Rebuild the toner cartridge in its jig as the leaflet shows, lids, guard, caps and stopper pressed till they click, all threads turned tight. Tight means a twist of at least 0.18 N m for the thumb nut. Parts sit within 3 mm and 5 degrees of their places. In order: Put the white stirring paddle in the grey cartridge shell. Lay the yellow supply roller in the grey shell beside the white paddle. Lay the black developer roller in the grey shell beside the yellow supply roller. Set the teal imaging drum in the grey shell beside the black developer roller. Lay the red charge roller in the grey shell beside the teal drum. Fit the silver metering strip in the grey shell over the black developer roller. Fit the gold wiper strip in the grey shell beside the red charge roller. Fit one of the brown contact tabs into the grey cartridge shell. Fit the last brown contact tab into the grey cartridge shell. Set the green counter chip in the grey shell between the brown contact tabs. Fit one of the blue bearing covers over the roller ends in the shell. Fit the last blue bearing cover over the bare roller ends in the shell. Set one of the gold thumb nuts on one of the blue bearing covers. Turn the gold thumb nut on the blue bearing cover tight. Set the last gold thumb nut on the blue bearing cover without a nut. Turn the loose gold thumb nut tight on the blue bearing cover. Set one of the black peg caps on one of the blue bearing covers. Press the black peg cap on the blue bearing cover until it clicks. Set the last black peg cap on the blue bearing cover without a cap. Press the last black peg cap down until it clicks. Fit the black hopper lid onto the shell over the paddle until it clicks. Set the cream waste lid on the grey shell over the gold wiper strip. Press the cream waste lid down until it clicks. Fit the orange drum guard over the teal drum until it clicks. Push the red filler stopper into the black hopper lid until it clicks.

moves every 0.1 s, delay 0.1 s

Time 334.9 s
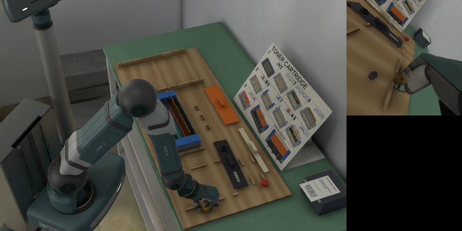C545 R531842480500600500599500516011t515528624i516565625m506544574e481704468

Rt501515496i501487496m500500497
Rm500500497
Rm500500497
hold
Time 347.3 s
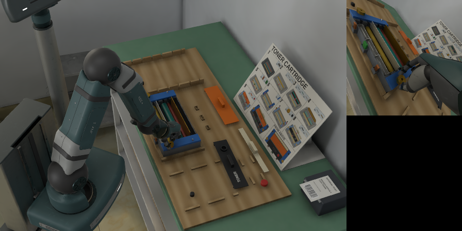C545 R500829540499600502571499570006t506532624i523562625m506545571e457696490

Rt513516494i496485494
Rt512517494
Ri498484495
Rt503499500i498502500
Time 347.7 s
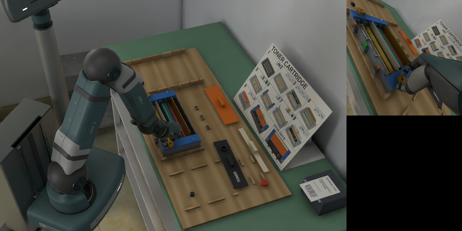C545 R500829541499600502571499571010t513529624i517564625m506545571e457697490

Rt501496500i499505500
Rt498496500i501504500
Rt494499500i506502500
Rt488503500i511498500
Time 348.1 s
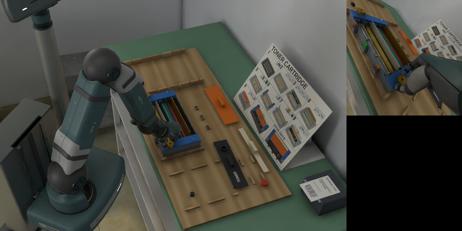C545 R500829540499600502571499570016t514526624i516568625m506545571e457697490

Rt486506500i514494500
Rt490508500i510493500
Rt499510499i502491499
Rt508514498i495487496
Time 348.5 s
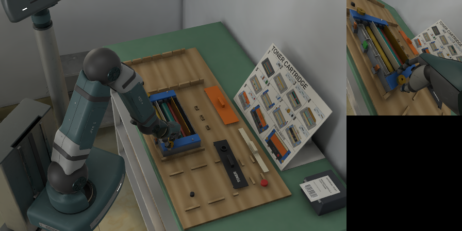C545 R500829540499600502571499570008t500531625i530564625m506545571e457697490

Rt512516497i492484495
Rt514510499i493488496
Rt514510498
Ri494489495
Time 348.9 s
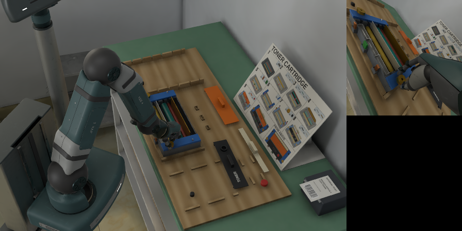C545 R500829540499600502571499570002t502535624i527559625m506545571e457696490

Rt514512497i494488495
Rt514514495i494488494
Rt514515495i494487494
Rt514516494i495486494
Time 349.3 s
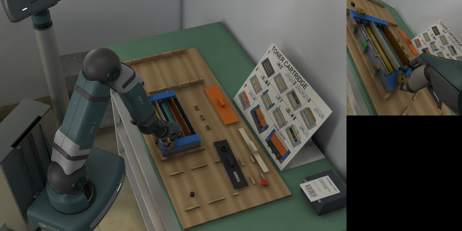C545 R500829540499600502571499570006t506532625i524562625m506545571e457697490

hold
Rt510518494i498484495
Rt503500500i497501500
Rt501497500i498504500
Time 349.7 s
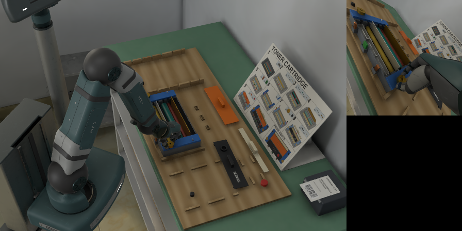C545 R500829540499600502571499571010t515529624i516565625m506545571e457697490

Rt500496499i500504499
Rt496498499i504503499
Rt490501499i509500500
Rt486505500i513495501
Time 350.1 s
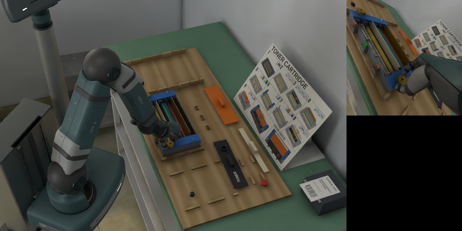C545 R500829540499600502571499570016t513526624i517569624m506545571e457697490

Rt487507500i512493500
Rt495509500i506492499
Rt505512499i498489497
Rt512515498i493485496
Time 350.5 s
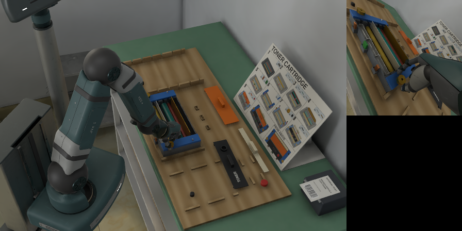C545 R500829540499600502571499570006t499532624i530562625m506545571e457697490

R500500500t515511499i493488497
hold
Rt513511498i494489496
Rt513512497i494488495
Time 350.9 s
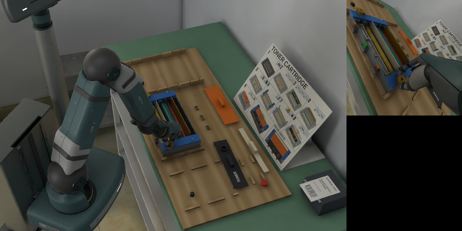C545 R500829540499600502571499570003t503534625i527560625m506545571e457696490

Rt514513496i494488494
Rt514514495i494487494
Rt514516494i495486494
Rt513517494i496485494
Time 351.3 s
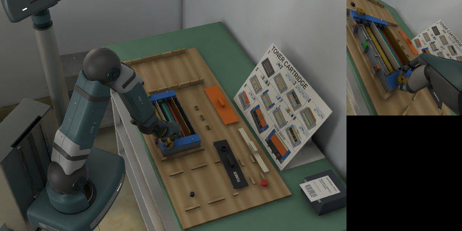C545 R500829541499600502571499571007t506531624i522562625m506545571e457696490

hold
Rt505500500i497501500
Rt502498499i498503500
Rt501496499i499505500
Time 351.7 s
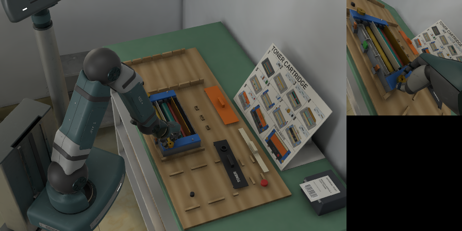C545 R500829540499600502571499571011t514529625i516565625m506545571e457697490

Rt499497500i502503500
Rt493499500i507501500
Rt487504500i512497500
R500500500t486507500i513493500
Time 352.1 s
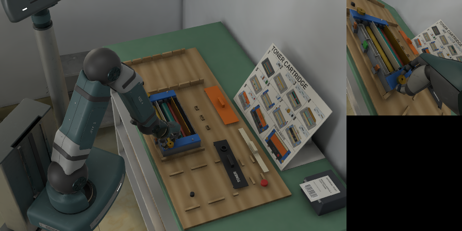C545 R500829540499600502571499570016t510526624i520569625m506545571e457697490

Rt491508500i508492500
Rt501511499i500490498
Rt509514498i494486496
Rt512516497i492485494
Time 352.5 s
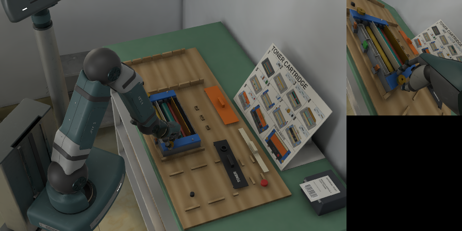C545 R500829540499600502571499570002t500535624i529559624m506545571e457697490

Rt514510499i494489496
Ri494489496
Rt514511498
Rt514512496i494488495
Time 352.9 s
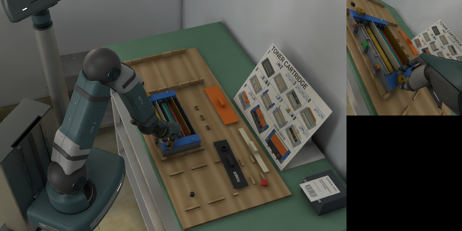C545 R500829540499600502571499570003t503534625i526560625m506545571e457697490

Rt514513495i494487494
Rt514514495i494487494
Rt514516494i495486494
hold
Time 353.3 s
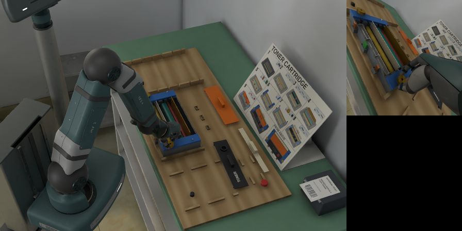C545 R500829541499600502571499571008t507531624i521562625m506545571e457697490

Ri498484495
Rt503499500i498502500
Rt501496500i499505500
hold
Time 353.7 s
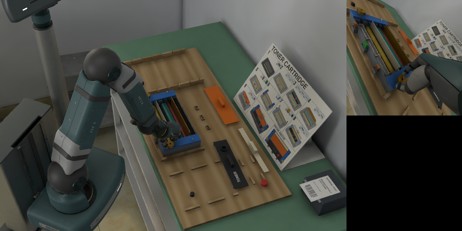C545 R500829540499600502571499571012t515528624i515566625m506545571e457697490

Rt495498500i505502500
Rt489502500i510498500
Rt485506500i513495500
Rt488507500i511493500
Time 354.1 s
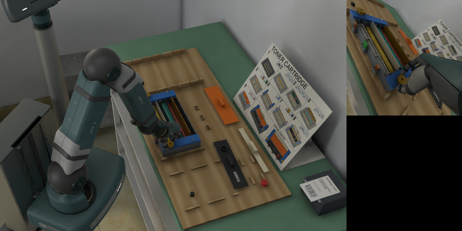C545 R500829540499600502571499570014t507527624i523567625m506545571e457697490

Rt497509499i504492499
Rt507513498i497488497
Rt512516497i492484495
Rt514511499i493488496
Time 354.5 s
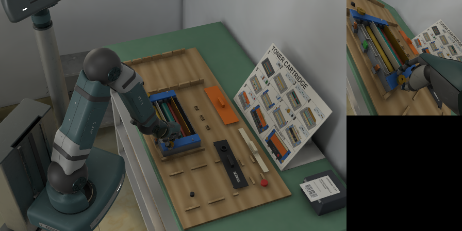C545 R500829540499600502571499570001t501535624i529559624m506545571e457697490

hold
Rt514511498
Rt514512497i494488495
Rt514513495
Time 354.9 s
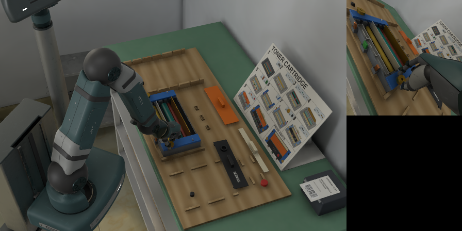C545 R500829540499600502571499570003t503534625i527560625m506545571e457697490

Rt515514495i494487494
Rt514516494i495486494
Rt513517494i495485494
hold
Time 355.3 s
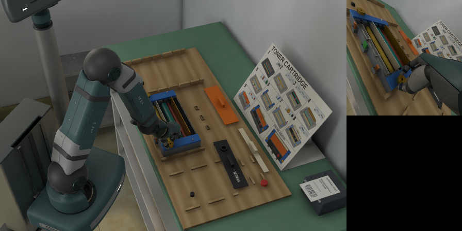C545 R500829541499600502571499571009t510530624i520563625m506545571e457697490

Rt504500500i497501500
Rt502498500i499504500
Rt501496500i500505500
Rt497497499i502503499
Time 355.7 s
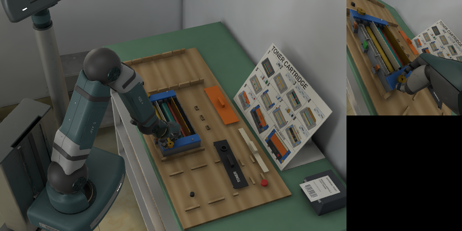C545 R500829540499600502571499571013t515527625i515567625m506545571e457697490

Rt491500500i508500500
Rt486504500i512496500
Rt487507500i513493500
Rt493509499i507492499
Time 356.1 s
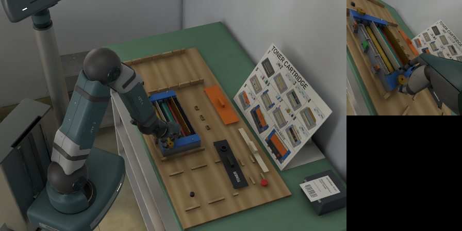C545 R500829540499600502571499570013t504528624i526566625m506545571e457697490

Rt503512499i499489498
Rt510515498i493486496
Rt512515497i492485495
Rt514510498i494489496
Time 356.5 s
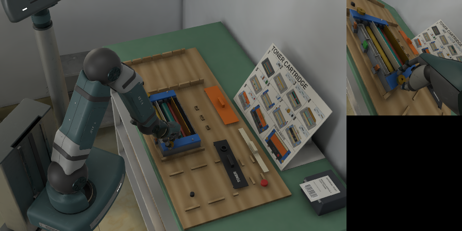C545 R500829540499600502571499570001t501535624i528559624m506545571e457697490

Rt514510498
Rt514511497i494489495
Rt514513497i494488495
Rt514514496i494487495
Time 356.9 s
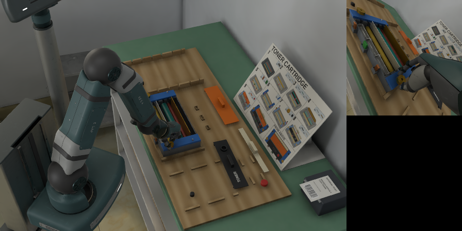C545 R500829540499600502571499570005t504533624i525561625m506545571e457697490

Rt514515495i495486495
Rt514517494i496486494
Ri497485494
hold
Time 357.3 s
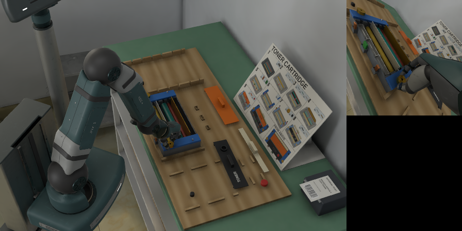C545 R500829541499600502571499571009t511530625i518564625m506545571e457697490

Rt503499499i498502499
Rt501496499i499505500
Rt499496499i501504500
Rt494498500i506502500
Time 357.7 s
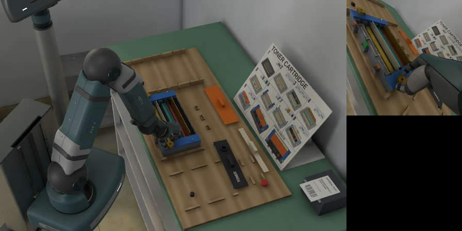C545 R500829540499600502571499571014t515527624i516568625m506545571e457697490

Rt488502500i511498500
Rt486507500i513494500
Rt489508500i509492500
Rt499510500i502491499
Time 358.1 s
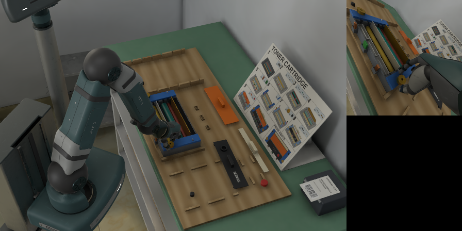C545 R500829540499600502571499570010t501529624i529565625m506545571e457697490

Rt508513499i495487497
Rt512516498i492485495
Rt514511499i493488496
Rt514511498i494489496
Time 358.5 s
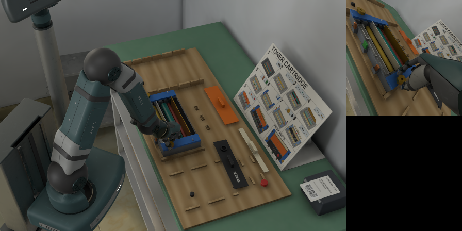C545 R500829540499600502571499570001t502535624i527559625m506545571e457697490

Rt514511497
Rt514512496i495488495
Rt514514495i494487494
Rt514515495i494487494
